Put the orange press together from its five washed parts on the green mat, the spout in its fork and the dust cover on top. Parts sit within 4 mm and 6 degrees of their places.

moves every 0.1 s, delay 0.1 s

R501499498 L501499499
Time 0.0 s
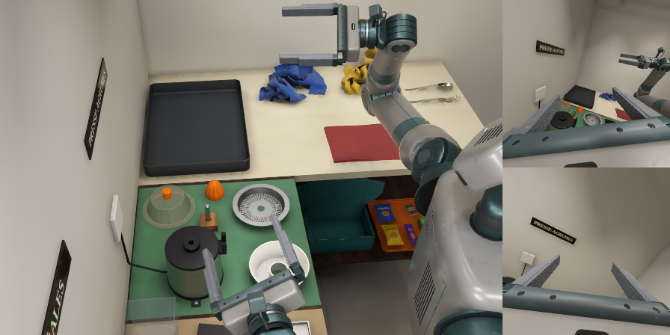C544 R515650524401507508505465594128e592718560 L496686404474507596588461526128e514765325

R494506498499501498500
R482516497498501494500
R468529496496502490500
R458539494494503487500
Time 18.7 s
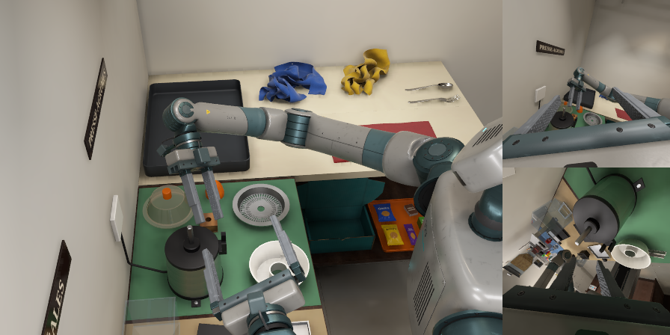C544 R476736455530560426563546563050e532724529 L496686404474507596588461526128e513765325

R521512501502483516500e506494508
R521511501501483516500e507494509
R521511501501482515500
R520512502501483515500
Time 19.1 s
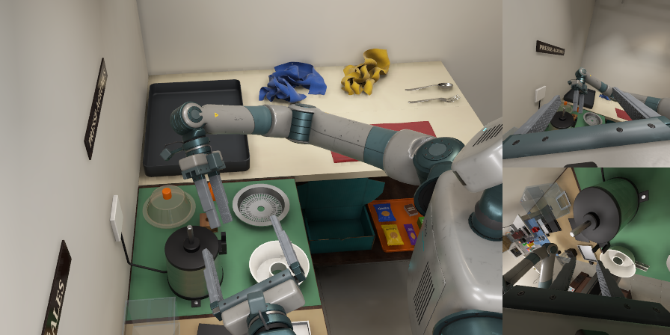C544 R483740455533568434538555574050e534722532 L496686404474507596588461526128e513765325

R519512501502483516522
R519512502502483516500
R520512501502482516500
R520512501502482516500
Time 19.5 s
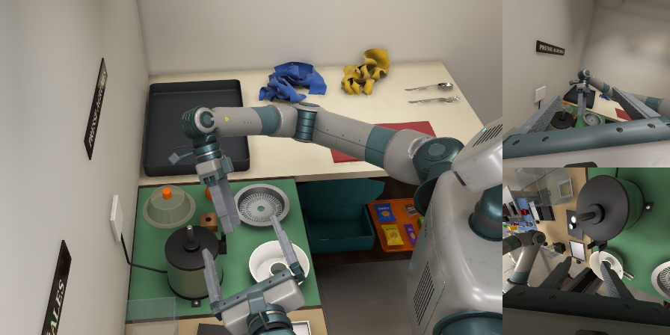C544 R490745456532575442511558581072e537723534 L496686404474507596588461526128e513765325

R519513501502483516500
R518512501501483516500
R518512501501483516500
R518512501501483516500
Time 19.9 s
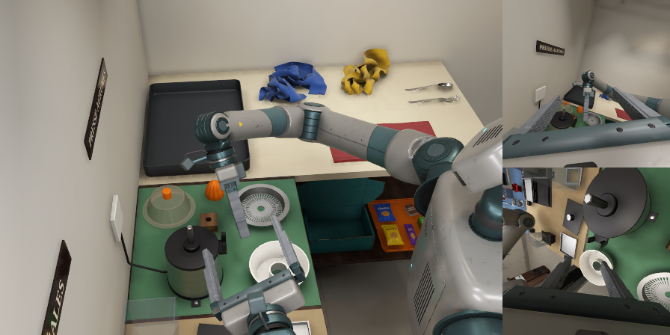C544 R496749457528581449483556581072e541725537 L496686404474507596588461526128e513765325

R518512501502483516500
R518512501502483516500
R518513501502482516500
R517512500501482515500
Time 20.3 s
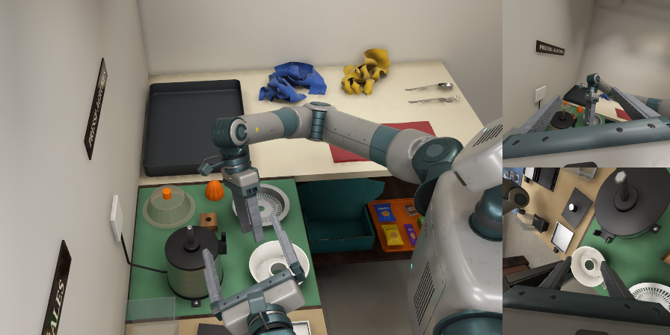C544 R502754458521587456456549575072e546726540 L496686404474507596588461526128e513765325

R517513500501483515500
R516512500501483516500
R517513501502483516500
R516512501502483516500
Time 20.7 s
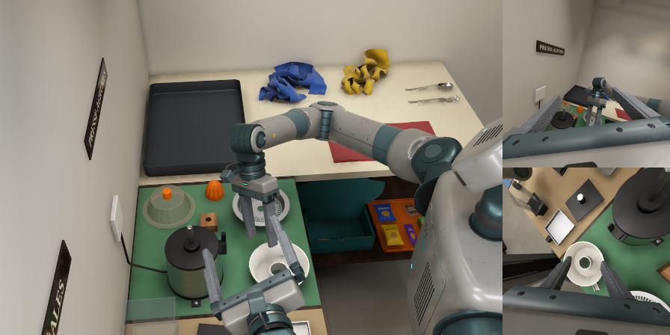C544 R508759458512591461431536562072e553728543 L496686404474507596588461526128e513765325

R516512500502483516500
R516512500501483516500
R516513499501483516500
R516513500501483516500
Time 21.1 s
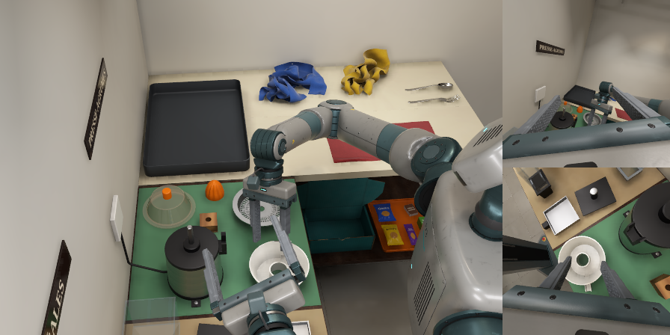C544 R513763459503593463416522549072e558729546 L496686404474507596588461526128e513765325

R515513499502483516500
R515514500502483515500
R514513499501486512500
R511511499
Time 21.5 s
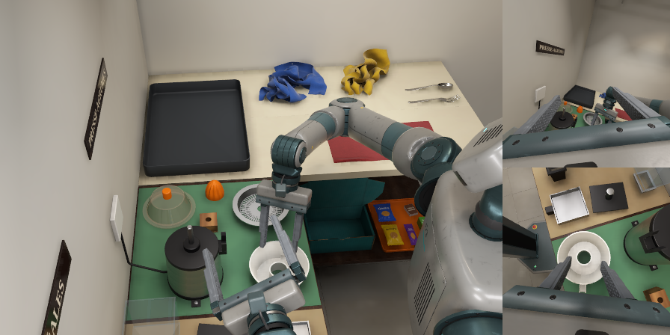C544 R518769459492593464404503529072e569730550 L496686404474507596588461526128e513765325

R507508499500497503500
R504505499
hold
hold
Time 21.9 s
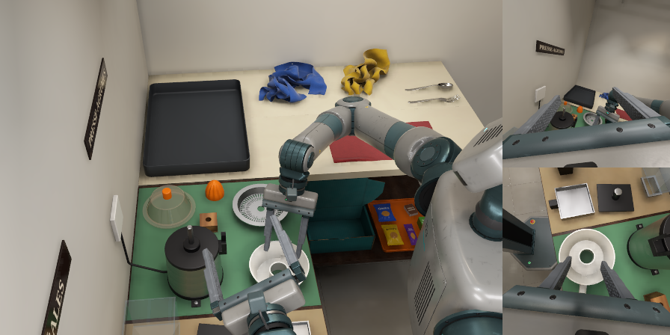C544 R520771459490593464403500526072e572730551 L495686404474507596588461526128e513765325

hold
R499513494
R497527490
R496536487
R496534487
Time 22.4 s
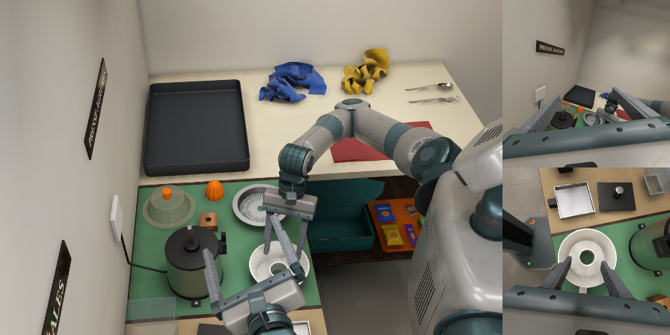C544 R519775458491593464403500526072e572733550 L496686404474507596588461526128e513765325

R497527489 L501499499
R498520491
R499511495
R501505497
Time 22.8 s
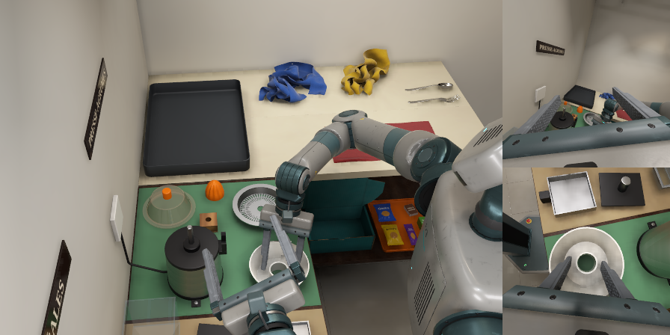C544 R518787454491593464403501526072e572740546 L496686404474507596588461526128e513765326

R501501499
hold
hold
R500499499500500500470
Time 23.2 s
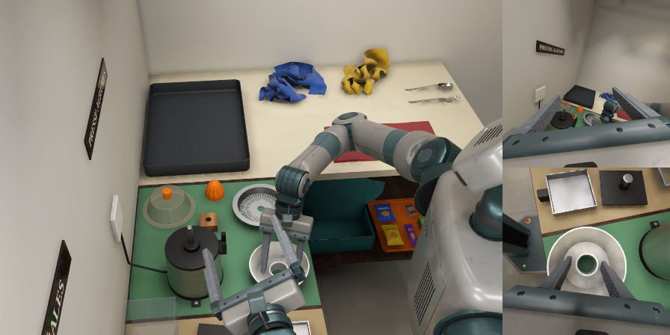C544 R518788453491593464403500526072e572741546 L496686404474507596588461526128e513765326

hold
hold
hold
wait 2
R501485499500502500500
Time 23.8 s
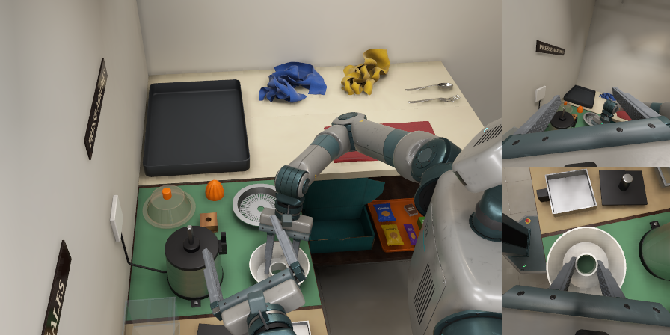C544 R518788453491593464403500526050e572741546 L496686404474507596588461526128e513765326

R500470499500506500500
R499452500501512501500
R498442500501518500500
R494437500500521500500
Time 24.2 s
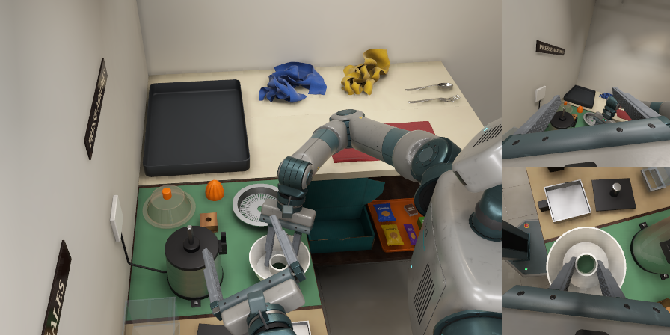C544 R518777454487593465406500535050e569738547 L495686404474507596588461526128e513765326

R489436500500523499500
R481438499500523500500
R473441499500523500500
R464446499500522500500e454465488
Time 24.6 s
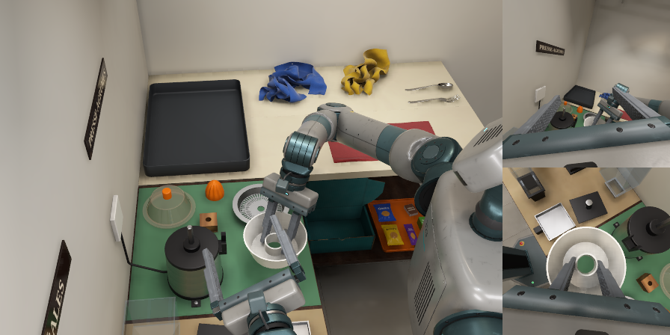C544 R511753454477593471421500562050e554729543 L495686404474507596588461526128e513765326

R458452499500522500500e457458489
R451458499500523500500e461453490
R447463499500523501500e463459485
R443468500500523501500e467460485
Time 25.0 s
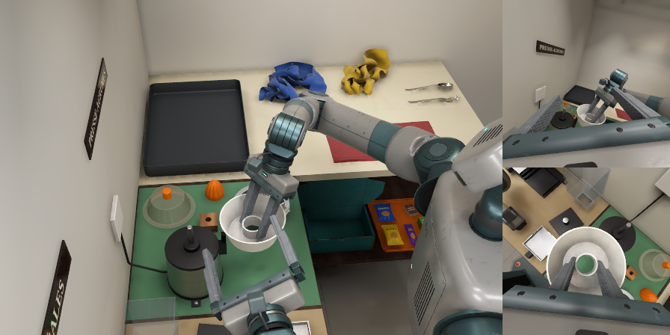C544 R498740453472593477438501578050e542718540 L495686404474507596588461526128e513765326

R441473499500523501500e467468480
R440479499500523501500e470469480
R440485500500522501500e471473477
R446493500501520502500e475482478
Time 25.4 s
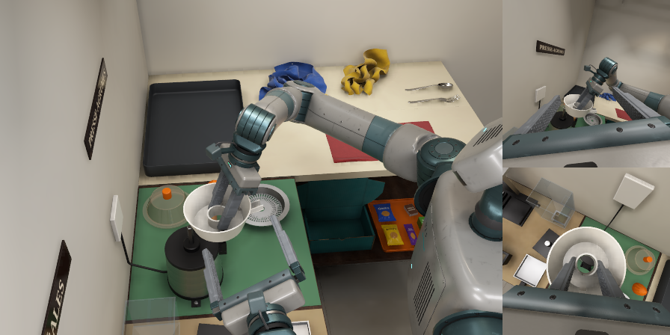C544 R477731453467593485462501592050e531705534 L495686404474507596588461527128e513765326

R455503500501518502500e480495481
R472520500500517502500
R487536502500516501500
R497543501500512501500
